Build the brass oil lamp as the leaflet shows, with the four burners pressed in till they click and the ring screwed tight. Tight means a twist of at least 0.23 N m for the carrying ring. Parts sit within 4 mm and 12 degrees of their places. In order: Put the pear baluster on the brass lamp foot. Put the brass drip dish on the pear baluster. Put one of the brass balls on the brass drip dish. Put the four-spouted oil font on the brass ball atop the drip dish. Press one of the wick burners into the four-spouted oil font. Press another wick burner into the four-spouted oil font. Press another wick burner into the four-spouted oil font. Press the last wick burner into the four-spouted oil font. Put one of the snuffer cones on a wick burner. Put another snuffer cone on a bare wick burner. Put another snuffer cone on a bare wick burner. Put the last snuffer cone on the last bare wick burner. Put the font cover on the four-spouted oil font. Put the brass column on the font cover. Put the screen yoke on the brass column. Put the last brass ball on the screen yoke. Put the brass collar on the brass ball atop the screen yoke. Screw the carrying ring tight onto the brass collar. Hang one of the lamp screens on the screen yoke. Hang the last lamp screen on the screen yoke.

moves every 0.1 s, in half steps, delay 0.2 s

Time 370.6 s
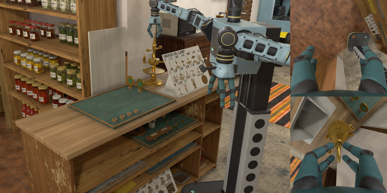C522 R517599788500600500400500502018t519483631i519517631m481517631r481482631e580564748 L567603510500600500486500599112t519566631i519434631m481434631r481566631e641568503

R502500498500566502500t500505500i500495500m500495500r500504500
R502500498500596502500t500499500i500495500m500501500r500504500
R502498500500618500500t500499500i500495500m500501500r500504500
R502500500500628500500i500500499r500504500
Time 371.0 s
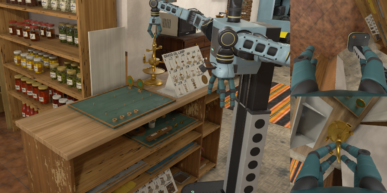C522 R517599788500600500404500527006t519489631i519511631m481512631r481487631e580563748 L567603510500600500486500599112t519566631i519434631m481434631r481566631e641568503

R502500500500632500500i500501500r500504500
R502500500500632502500r500504500
R502498500500632502500r500504500
R502498500500632502500t500506498i500492497m500490497r500507497
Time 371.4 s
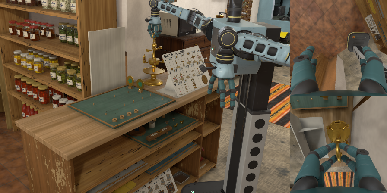C522 R517599788500600500444500583007t519486631i519509631m481514632r481492631e580563748 L567603510500600500486500599112t519566631i519434631m481434631r481566631e641568503

R502498500500632500500t500512495i500484492m500482492r500514492
R502500500500634500500t500516493i500479489m500476488r500520488
R502498500500634500500i500481489
R502498500500634500500i500482490
